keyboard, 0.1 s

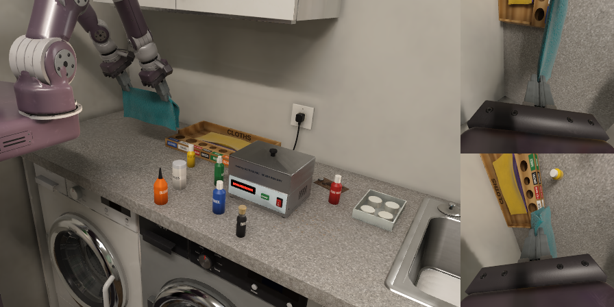R -204 349 1270, 27 89 35, -51 45 -73, 4. L -362 350 1381, 27 89 36, -52 45 -73, 5. Base. Camera 579, 2 40 92, 100 -5 0

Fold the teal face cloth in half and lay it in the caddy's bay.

R> d2 s1 x4 L> d2 s1 x5 B 1 -25 0.0
